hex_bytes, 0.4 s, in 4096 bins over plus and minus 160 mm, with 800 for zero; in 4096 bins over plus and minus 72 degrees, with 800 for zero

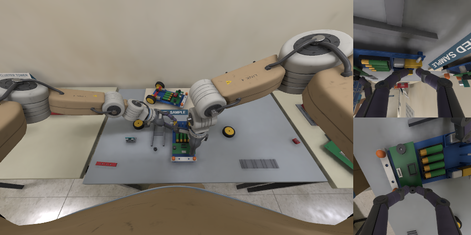R 75 519 207, 1 100 1, 29 -1 96, 10, tips 0 -12 145, 0 14 145. L -7 526 345, 70 69 21, -29 -1 96, 14, tips 0 16 146, 0 -15 147. Base. Head 0 54. Camera 1381, 0 81 58, 100 0 0

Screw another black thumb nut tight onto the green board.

80880F8037FF7F1D2CFFF8007F280780080D8077FC804806800800800DD5800800800800800800800800800800800
